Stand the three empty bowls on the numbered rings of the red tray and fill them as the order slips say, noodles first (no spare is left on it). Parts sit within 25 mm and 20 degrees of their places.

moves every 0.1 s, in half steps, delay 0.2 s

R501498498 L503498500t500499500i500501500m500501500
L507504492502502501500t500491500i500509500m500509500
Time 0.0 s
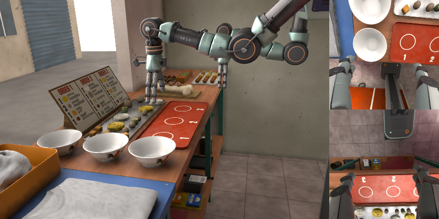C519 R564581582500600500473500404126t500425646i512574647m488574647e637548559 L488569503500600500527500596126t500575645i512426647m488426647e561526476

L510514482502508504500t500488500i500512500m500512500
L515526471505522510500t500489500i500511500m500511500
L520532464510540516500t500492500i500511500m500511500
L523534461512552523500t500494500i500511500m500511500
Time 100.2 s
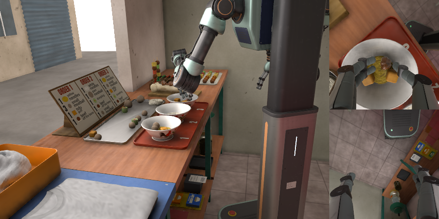C519 R651612663500600500402500478126t500425646i512574647m488574647e666579590 L524611634515599509550500413039t500529646i512472647m488473646e518569551

L462472594506540524500
L463480595505542525500
L461484598503544527500
L459486597503544527500
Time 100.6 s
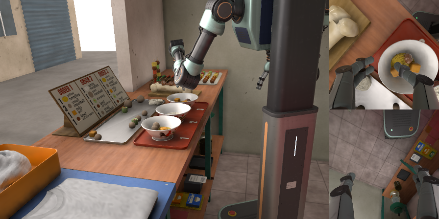C519 R651612664500600500402500478126t500425646i512574647m488574647e665579590 L516601651506599510532508405044t500531646i512470647m488470646e522571571

L458486595501544527500
L458486595501542527500
L459488597498542527500
L460488595498542527500
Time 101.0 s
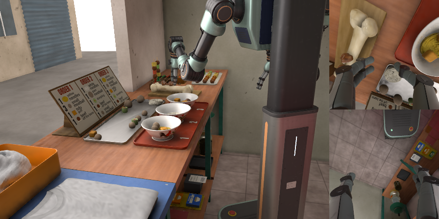C519 R651612664500600500402500478126t500425646i512574647m488574647e665579590 L507598672491599512498512401044t500531646i512470647m488470646e529568593

L460490595496540526500
L460494590495536525500
L466498576497526519500
L473504559500516513500
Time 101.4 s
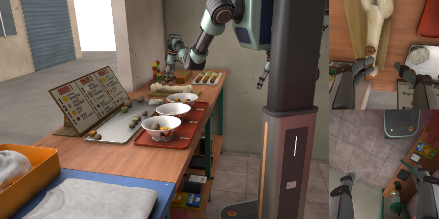C519 R651612664500600500402500478126t500425646i512574647m488574647e665579589 L498596693477596514466506406044t500531646i512470647m488470646e533558610

L483512535
L490514518
L496508505502500501500
hold
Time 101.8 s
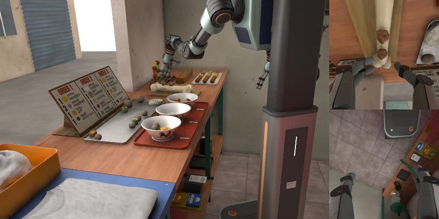C519 R651612664500600500402500478126t500425646i512574647m488574647e666579589 L492597707470594515454499411044t500531646i512470647m488470646e533546622

hold
L500512500
L500528500
L500538500
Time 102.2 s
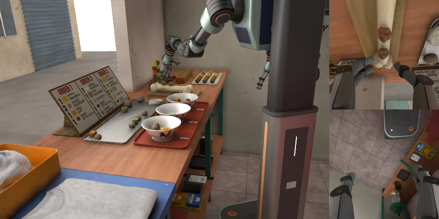C519 R651612664500600500402500478126t500425646i512574647m488574647e666579589 L492598708469594516453500411044t500531646i512470647m488470646e533545622

L501540498t500495500i500505500m500504500
L501532498t500487500i500512500m500512500
L503520497i500512500
L503506497t500498499i500504499m500504500
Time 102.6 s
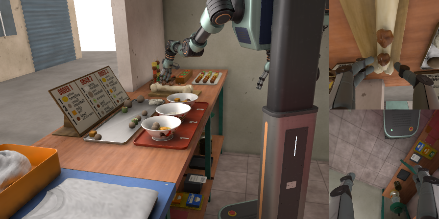C519 R651612664500600500402500478126t500425646i512574647m488574647e666579589 L491606708469594516454500411042t500530646i512471647m488471646e533544623

L501502496t500500499m500498500
Lt500496498i500503498m500500499
Lt500496499m500500499
Lt500496499i500504499m500502499
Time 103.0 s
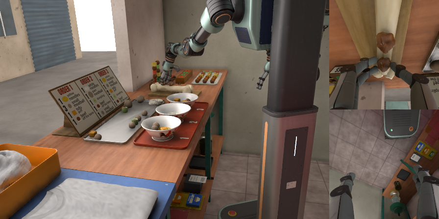C519 R651612664500600500402500478126t500425646i512574647m488574647e666579589 L492609709469594516454500411027t500522645i512477647m488479647e533543624

hold
Li500505499
Lm500501500
Lt500496499
L501486496m500501500
L502476491i500505499
L503470481503500500500t500496499i500505499m500502500
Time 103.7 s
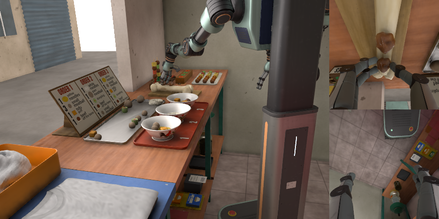C519 R651612664500600500402500478126t500425646i512574647m488574647e666579589 L491609709469594516454500411024t500520645i512478646m488480646e533543624

L505468470504500501500i500505499
L507472456509498505500t500496499i500505499m500502500
L507478446513496506500t500495499i500506499
L510486430517486504500t500494498m500503499
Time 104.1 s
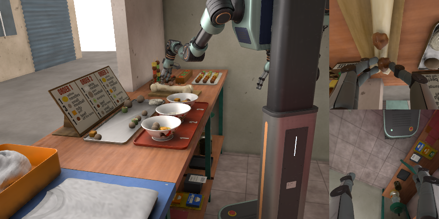C519 R651612664500600500402500478126t500425646i512574647m488574647e666579589 L492603704469593518453502411021t500519645i512479646m488482646e533550619

L514488417521476503500i500507498
L516494405526466501500t500493498i500508498m500504499
L514498398527458497500
L515500394525452492500
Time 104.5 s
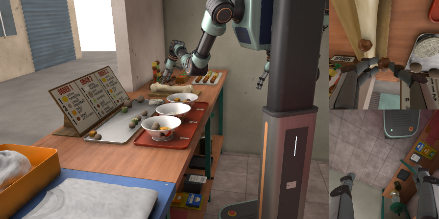C519 R651612664500600500402500478126t500425646i512574647m488574647e666579589 L494600689463589527465513407020t500518645i512480646m488482645e535565601

L515498397523450488500
L515500394522448487500t500492497
L513500395517450486500
L515500394513450482500
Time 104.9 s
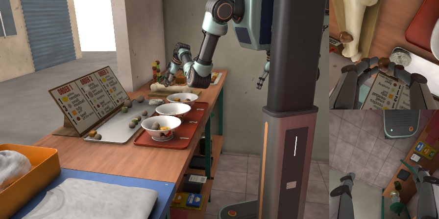C519 R651612664500600500402500478126t500425646i512574647m488574647e666579590 L497601667459586529500532405020t500518645i512480646m488483645e535574578

L515500394508448481500
L512500397504446480500
L512500397498446477500
L514500398493444478500
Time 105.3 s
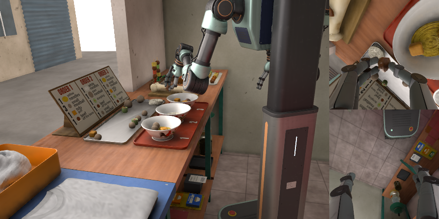C519 R651612664500600500402500478126t500425646i512574647m488574647e666579590 L500601644460589522538538416019t500518645i512480646m488483646e529574558

L513500403489444480500
L511500404484444481500
L510500403479444482500
L511508407476448485500
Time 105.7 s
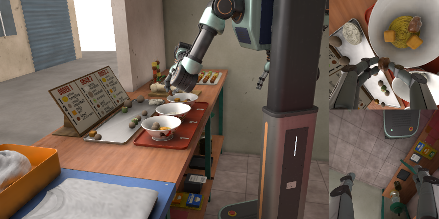C519 R651612664500600500402500478126t500425646i512574647m488574647e666579590 L503601622469595502574525437019t500518645i512480646m488483646e516567545

L510518411475456486500
L508530423475468486500
L507540437476480488500
L508544457484490491500
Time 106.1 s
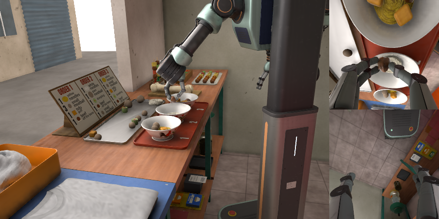C519 R651612664500600500402500478126t500425646i512574647m488574647e666579590 L505605602483596477593508464019t500518645i512480646m488483646e503554538

L505542475t500493498
L503536487t500497499i500503499m500502499
L502528494t500501500i500499500m500499500
L503514497t500502500i500498500m500498500
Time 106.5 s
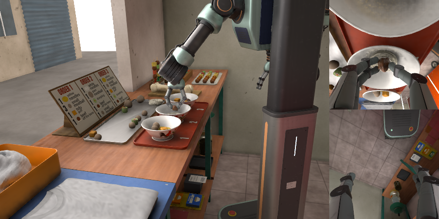C519 R651612664500600500402500478126t500425646i512574647m488574647e666579590 L506614594490594467595500470020t500518645i512480646m488483646e504554535

Lt500503500i500497500m500497500
Lt500504500i500496500m500496500
Lt500506500i500496500m500495500
Li500498500m500496501
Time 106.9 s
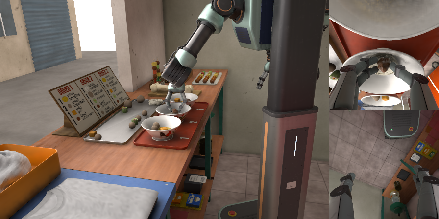C519 R651612664500600500402500478126t500425646i512574647m488574647e666579590 L506617594490594467595500470025t500521645i512477647m488480646e507557534

Lm500497501
hold
L500486500
L496470502t500502500i500498500m500497500
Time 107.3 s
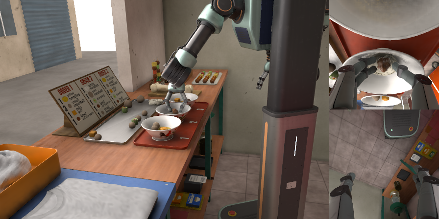C519 R651612664500600500402500478126t500425646i512574647m488574647e666579590 L506617594490594467595500470034t500526645i512475647m488476646e507557534

L481454510502496501500t500503500i500497500m500496500
L460442519502494501500
L436450529507482504500
L418468537513468506500
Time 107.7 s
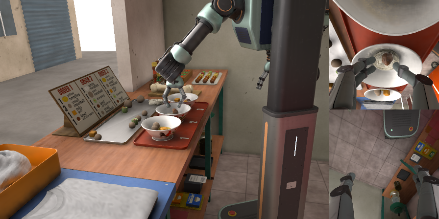C519 R651612664500600500402500478126t500425646i512574647m488574647e666579590 L503610595490594468596501471039t500528645i512473647m488473647e501552535

L412486541516458509500
L410494544518452510500
L410498544519450508500
L408502542520450507500
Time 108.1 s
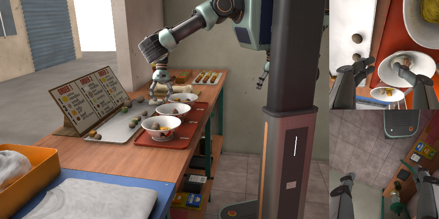C519 R651612664500600500402500478126t500425646i512574647m488574647e666579590 L485604604492596474600507496040t500529645i512472647m488472647e486533541

L409504541519452506500
L409502541517450504500
L411502542516450503500
L408504542516450503500
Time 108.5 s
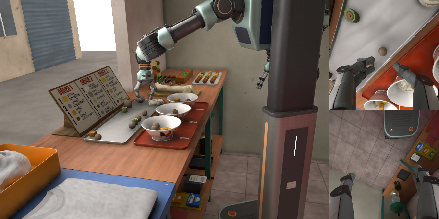C519 R651612664500600500402500478126t500425646i512574647m488574647e666579590 L465605614496599485594509534040t500529645i512472647m488472647e484531545

L412508541514452502500
L419514539514454502500
L432520533511464502500
L448524524507478501500
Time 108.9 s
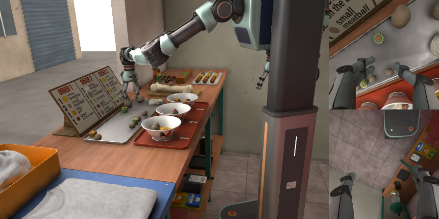C519 R651612664500600500402500478126t500425646i512574647m488574647e666579590 L446607623500600495575503566040t500529645i512472647m488472647e487539556

L469526515
L488524508500498503500
L497514503
L501504498
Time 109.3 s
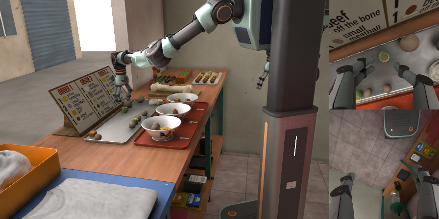C519 R651612664500600500402500478126t500425646i512574647m488574647e666579590 L436613628501600500564500577040t500529645i512472647m488472647e489543570

L503498497500500500500
hold
hold
hold
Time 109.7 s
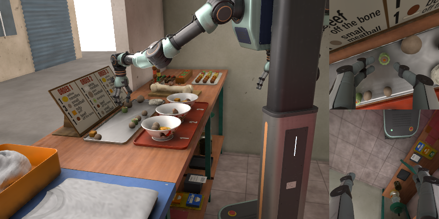C519 R651612664500600500402500478126t500425646i512574647m488574647e666579590 L435614628500600500564500577040t500529645i512472647m488472647e490544572

hold
hold
L506496500
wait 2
L503510497
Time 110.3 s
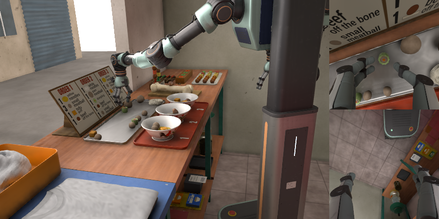C519 R651612664500600500402500478126t500425646i512574647m488574647e666579590 L435614629500600500564500577040t500529645i512472647m488472647e490544572

L504526498
L504536498
L503538500t500497500i500505500m500504500
L504530498t500489500i500512500m500512500
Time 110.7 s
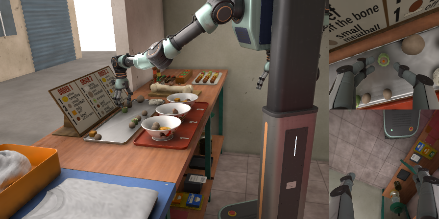C519 R651612664500600500402500478126t500425646i512574647m488574647e666579590 L436618629500600499564500577040t500529645i512472647m488472647e491545573

L504518498t500489500m500512500
L503508497t500498499i500503499m500502499
Lt500496498i500504498m500502498
Lm500502499
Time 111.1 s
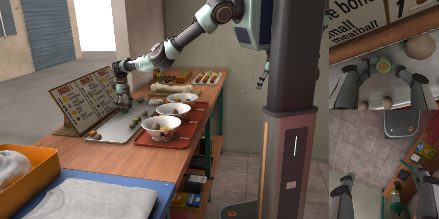C519 R651612664500600500402500478126t500425646i512574647m488574647e666579590 L436624629500600500564500577024t500521645i512480647m488480647e493546577

L501498498
hold
Lm500502500
Lt500497500i500503500
Lt500498500i500502500m500501500
L501496498
L504484498m500502500
L510468498
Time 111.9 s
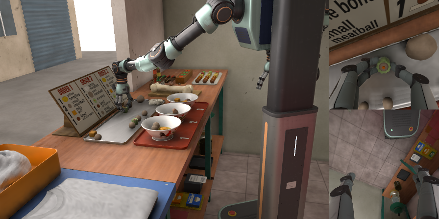C519 R651612664500600500402500478126t500425646i512574647m488574647e666579590 L436624629500600500564500577023t500521645i512481646m488481646e493546577

L525452498502500501500
L545444497502502501500
L569444496500504500500t500497499i500503499m500502499
L586452495500508500500t500496499m500503499
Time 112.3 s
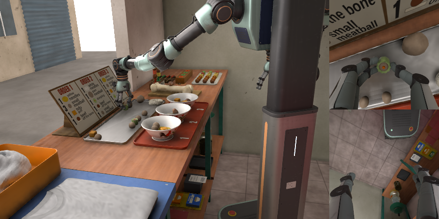C519 R651612664500600500402500478126t500425646i512574647m488574647e666579590 L438619629500600500564500577023t500521645i512480646m488481646e492546571

L599462495501510498500i500504499
L605472495500510497500t500496499
L609476496500510497500t500496499m500503499
L608476498500510497500
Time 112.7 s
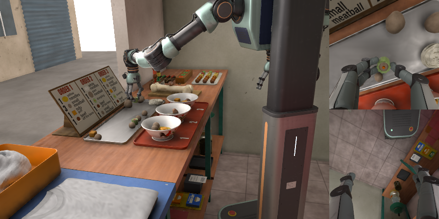C519 R651612664500600500402500478126t500425646i512574647m488574647e666579590 L454609628499600500568501573022t500521645i512481646m488481646e489543556

L606476496501510498500
L606478496500512500500
L606480496498512499500
L606484496500510497500i500503500
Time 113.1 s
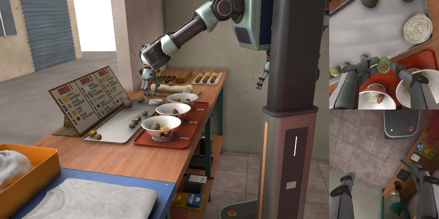C519 R651612664500600500402500478126t500425646i512574647m488574647e666579590 L477605627499600500573500568022t500520645i512481646m488482646e488540548

L602498495501510498500t500498500i500502500
L592514495500508500500m500502499
L571532498500506500500
L549542498t500497499
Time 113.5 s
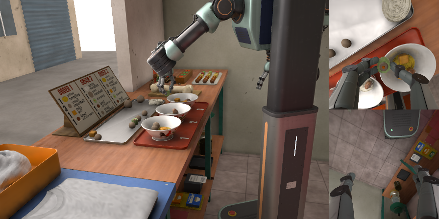C519 R651612664500600500402500478126t500425646i512574647m488574647e666579590 L499602626500600500579500562022t500520645i512481647m488482646e495549547

L530546496
L515542497
L506532500t500499500i500501500m500501500
L501520498t500501500i500499500m500499500
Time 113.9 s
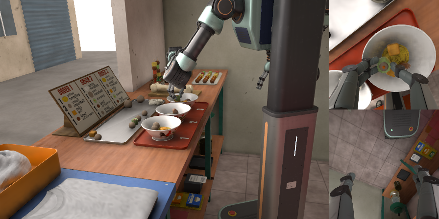C519 R651612664500600500402500478126t500425646i512574647m488574647e665579590 L510611626500600500580500560022t500521645i512481647m488482646e510563547

L501508498t500503500i500498500m500498500
Lt500504500i500496500m500496500
Lt500504500i500496500m500496500
Li500496500
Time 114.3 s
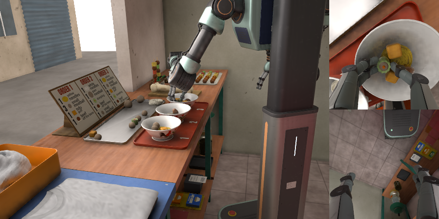C519 R651612664500600500402500478126t500425646i512574647m488574647e666579590 L511616626500600500580500560024t500522645i512480647m488481646e514566547

L501498498i500496500m500498500
hold
Li500496500
hold
L500490497i500496500
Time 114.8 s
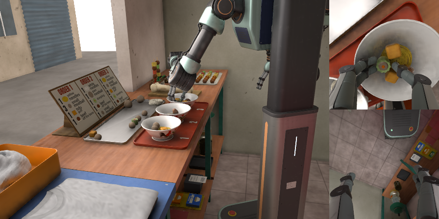C519 R651612664500600500402500478126t500425646i512574647m488574647e666579590 L511616626500600500580500560032t500526645i512476647m488477646e514566547

L495472496
L481454492500508500500t500504500i500492500m500495500
L459444483499520502500i500496500
L443452477497538503500i500499500
L439470476495556503500
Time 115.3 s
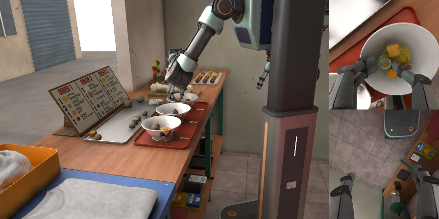C519 R651612664500600500402500478126t500425646i512574647m488574647e666579590 L509611625500600500582500558036t500527645i512472647m488475646e508562546

L437484478493570505500m500499501
L440494478493574505500
L442498479493572505500
L440500478492572503500
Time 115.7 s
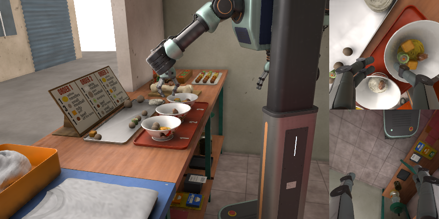C519 R651612664500600500402500478126t500425646i512574647m488574647e666579590 L496604621496600497597504523042t500530645i512470647m488471646e491543543

L440504478490572502500
L439506476490574502500
L440510478490574502500
L443512477487572502500
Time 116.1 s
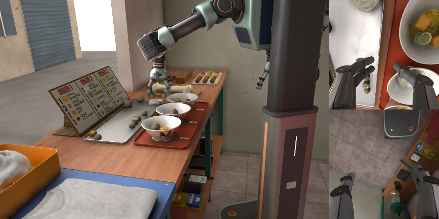C519 R651612664500600500402500478126t500425646i512574647m488574647e666579590 L483604617492600494595506470042t500530645i512471647m488471647e484529542

L450518481489562501500
L456526483490554502500
L466530487493538502500
L484528491497520500500
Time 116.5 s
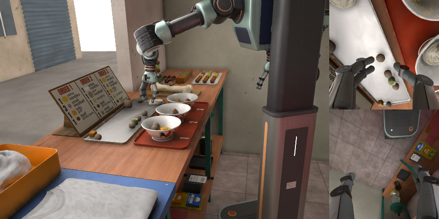C519 R651612664500600500402500478126t500425646i512574647m488574647e666579590 L470608612488599492568502427042t500530645i512471647m488471647e482523542

L494520495499508502500
hold
hold
L504496498500500500500
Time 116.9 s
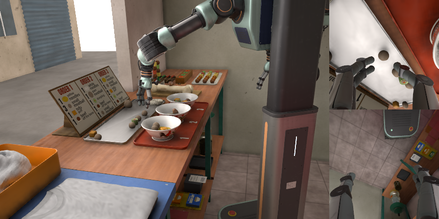C519 R651612664500600500402500478126t500425646i512574647m488574647e666579590 L465614611485599491553500416042t500530645i512471647m488471647e485531541

hold
L504504498
L503518500
L503532500
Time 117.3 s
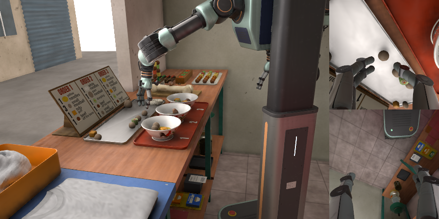C519 R651612664500600500402500478126t500425646i512574647m488574647e666579590 L465614611485598491553500415042t500530645i512471647m488471647e485532541

L501540498
L501536498t500492500i500508500m500509500
L504526498500502500500t500488500i500512500m500512500
L504512498t500495500i500505500m500504500
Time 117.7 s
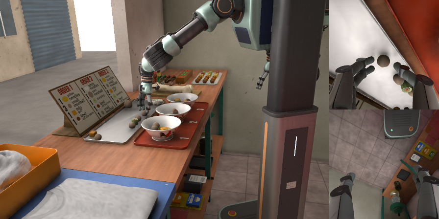C519 R651612664500600500402500478126t500425646i512574647m488574647e666579590 L465622611486599491553500415041t500530645i512471647m488471647e490540542

Lt500496499i500504499m500504499
L501500498t500495498i500504499m500505498
hold
hold
